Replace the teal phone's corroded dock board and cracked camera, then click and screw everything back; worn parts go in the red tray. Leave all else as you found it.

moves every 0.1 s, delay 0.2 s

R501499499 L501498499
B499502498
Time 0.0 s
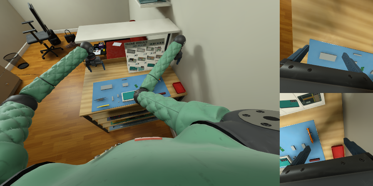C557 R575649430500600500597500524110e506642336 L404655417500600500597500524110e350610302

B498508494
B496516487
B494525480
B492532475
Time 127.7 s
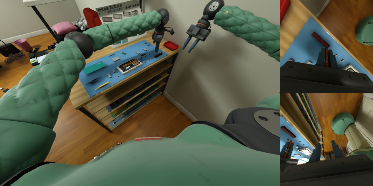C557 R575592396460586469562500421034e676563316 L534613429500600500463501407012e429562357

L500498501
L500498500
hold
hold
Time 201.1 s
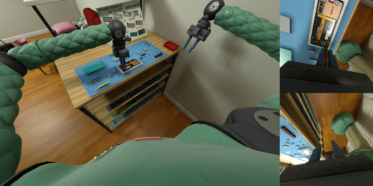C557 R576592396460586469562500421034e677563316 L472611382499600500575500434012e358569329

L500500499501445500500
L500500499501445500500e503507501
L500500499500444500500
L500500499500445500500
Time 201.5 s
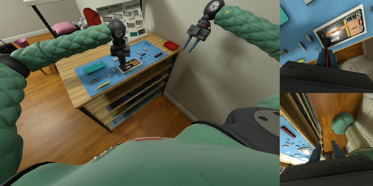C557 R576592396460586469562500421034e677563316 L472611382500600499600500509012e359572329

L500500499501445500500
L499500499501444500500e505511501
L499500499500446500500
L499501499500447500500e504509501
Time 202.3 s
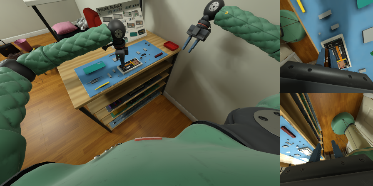C557 R576592396460586469562500421034e677563316 L472611383500600500491500600012e360577329

hold
L499499499500504500500
L499497499500511500500
L499497499500529499500
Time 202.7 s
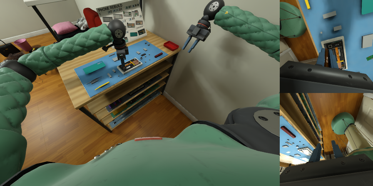C557 R576592396460586469562500421034e677563317 L472611383500600500482500598012e360578329

L500497498501546499500e501493502
L500497498501554500500
L499498498500556500500
L499499498499555500500
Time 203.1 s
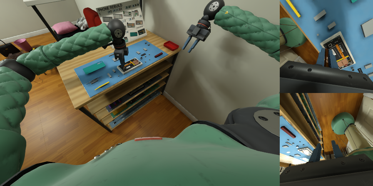C557 R576592396460586469562500421034e677563316 L472610382500600500522500598012e360576328

L499499499500556500500e502493503
L499498499500555500500
L499498499500554499500
L499499499500555499500
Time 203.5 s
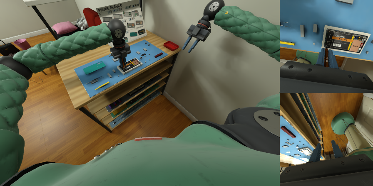C557 R576592396460586469562500421034e677563316 L472610382500600500587500549012e359573329

L499499499500555500500e503494503
L499498499500556500500
L500498499500556500500
L499499499500556500500
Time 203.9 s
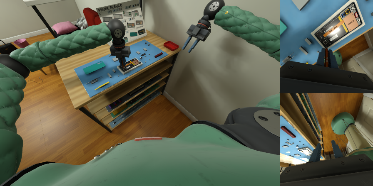C557 R576592396460586469562500421034e677563316 L472611382500600499595500470012e358570329

L499498499500555500500e502493503
L499498499500555500500
L500498499500555500500
L500499499500555500500
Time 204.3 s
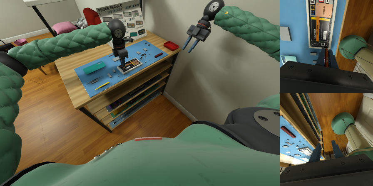C557 R576592396460586469562500421034e677563316 L472610382499600499542500409012e358567329

L499499499500554500500e502496502
L499499499500556499500
L499498499500555499500
L500499499500556500500
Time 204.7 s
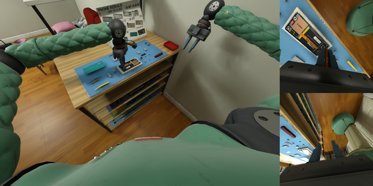C557 R576592396460586469562500421034e677563316 L472610382499600500462499408012e358565329

L500498499500556500500e503496503
L500498499500555499500
L499498499500556499500
L499499498500555500500e502497502
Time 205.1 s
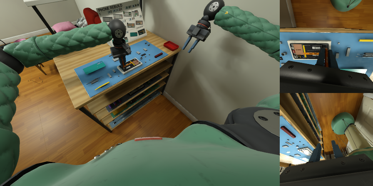C557 R576592396460586469562500421034e677563316 L472611383499600500406499466012e358563329

L499499498500555500500
L500498499500555499500
L500498499500553499500
L500498499500537500500
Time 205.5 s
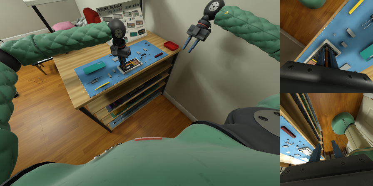C557 R576592396460586469562500421034e677563316 L472610382499600500411500546012e358561329

L499499499500518500500e502498502
L499499499500506500500
hold
hold
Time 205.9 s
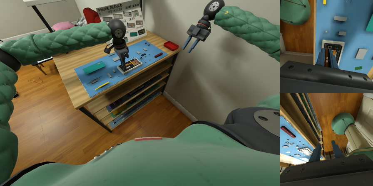C557 R576592396460586469562500421034e677563316 L472610383500600500449500586012e358561329

hold
L500500498
L500502498500495500500
L499501499501476500500
L499500499501456500500
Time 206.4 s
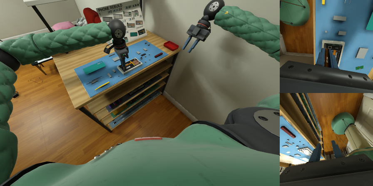C557 R576592396460586469562500421034e677563316 L472611382500600500449500586012e358560329

L499500499500447500500
L499500499500444500500e503505502
L499500499500445500500
L499500499500444500500
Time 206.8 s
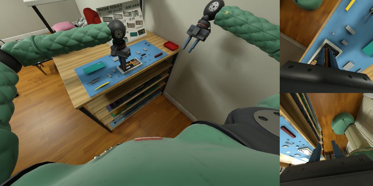C557 R576592396460586469562500421034e677563316 L472611383500600500408500539012e358562329

L499500499500444500500
L499501499500445501500e503507502
L499501499500445501500
L499500499500443501500
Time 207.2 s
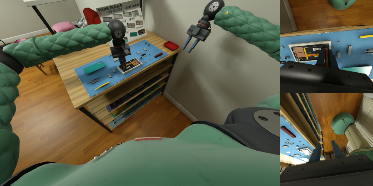C557 R576592396460586469562500421034e677563316 L472611383500600500409500458012e358564329

L499500498500444500500e504507502
L499501498500445500500
L499501498500444500500
L499501498500444501500e504508502
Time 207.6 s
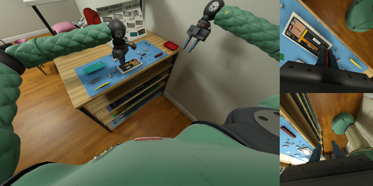C557 R576592396460586469562500421034e677563316 L472611383500600500470500405012e358566329

L499501498500444501500
L499501498500445500500e504506502
L499501498500444500500
L500501498500444500500
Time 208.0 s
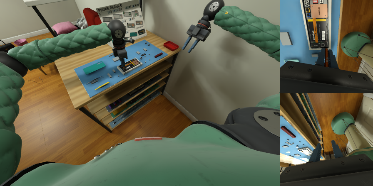C557 R576592396460586469562500421034e677563316 L472611382499600500550500413012e358568329

L500501499499444500500
L500501499499445500500e505509502
L500501499500444500500
L500501498501444500500
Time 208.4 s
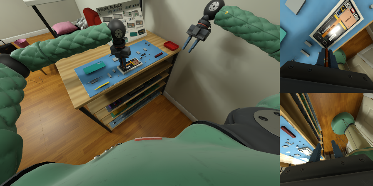C557 R576592396460586469562500421034e677563316 L472611382500600499597500478012e359571329

L500501499501444500500
L500501499500445500500e505509502
L500501499500445500500
L500501499500445500500
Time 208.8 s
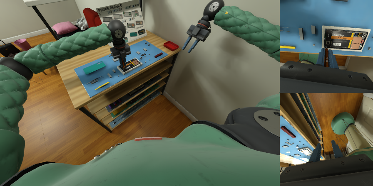C557 R576592396460586469562500421034e677563317 L472611382500600500582500558012e359574329

L499501499500445500500e505510501
L499501499501446500500
L499501499501460500500
L499501499500476500500
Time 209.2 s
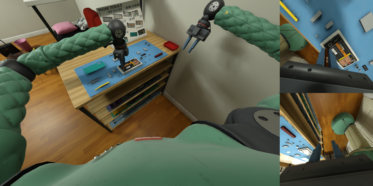C557 R576592396460586469562500421034e677563316 L472611383500600499514501599012e360577329

L499501499500489500500
hold
hold
L499499499500504500500
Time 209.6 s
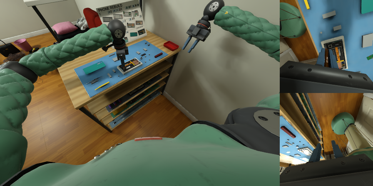C557 R576592396460586469562500421034e677563316 L472611383500600500483500598012e360579328

L499497499500511500500
L500497499500528500500
L500498498500545500500e501492503
L499498498500553500500
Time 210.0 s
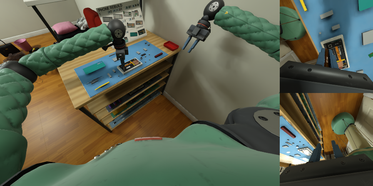C557 R576592396460586469562500421034e677563316 L472610383500600500496500600012e360579328

L499497498500554499500
L500498498500555499500e501494502
L499499499500556500500
L499499499500556500500
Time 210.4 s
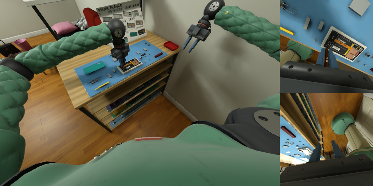C557 R576592396460586469562500421034e677563316 L472610382500600500567500574012e359575329

L499498499500554500500
L499498499500555500500e502493503
L499499499500555500500
L499499499500555500500
